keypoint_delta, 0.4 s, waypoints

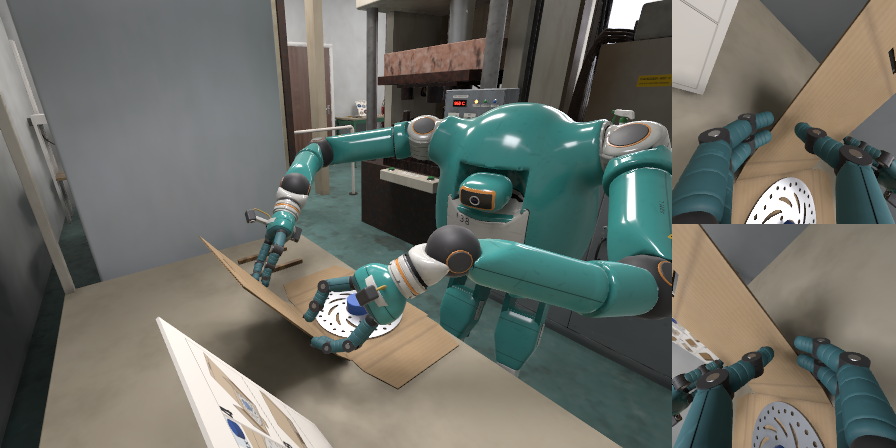R -157 343 588, -22 56 -80, -46 66 59, 23, tips 0 -20 145, 12 19 146, -12 22 147. L -39 341 424, -83 56 4, -42 -66 62, 24, tips 0 20 145, 12 -19 147, -12 -21 147. Base. Camera 447, -1 37 93, 100 3 0

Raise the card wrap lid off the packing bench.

R488502507495509508505498498t500500500i500500500m500481494 L503500486504508493497496507t500499501i500500500m500519493
